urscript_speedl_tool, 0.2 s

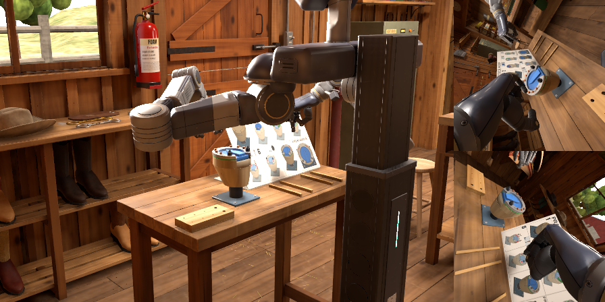R 238 375 1760, -17 97 19, -98 -16 -6, 0, tips 21 44 80, 17 48 125, 7 44 74, -10 40 66, -22 39 60. L -62 353 1544, -21 93 29, -77 3 -64, 25, tips 16 -19 107, 16 -75 107, 6 -43 74, -10 -40 66, -22 -39 59. Base. Camera 1394, 0 25 97, 100 1 0

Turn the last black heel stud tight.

speedl(in_tool([0.002, 0.001, -0.001, 0.00, 0.00, 0.00]), a=5) # right
rq_move(255) # right
set_thumb([0.000, 0.000, 0.000]) # right
set_index([0.000, 0.000, 0.000]) # right
set_middle([0.000, 0.000, 0.000]) # right
set_ring([0.000, 0.000, 0.000]) # right
set_little([0.000, 0.000, 0.000]) # right
speedl(in_tool([-0.013, 0.089, -0.027, -0.14, -0.19, -0.72]), a=5) # left
rq_move(187) # left
set_thumb([0.000, 0.000, 0.000]) # left
set_index([0.000, 0.000, 0.000]) # left
set_middle([0.000, 0.000, 0.000]) # left
set_ring([0.000, 0.000, 0.000]) # left
set_little([0.000, 0.000, 0.000]) # left
set_base([0.000, 0.000, 0.00])
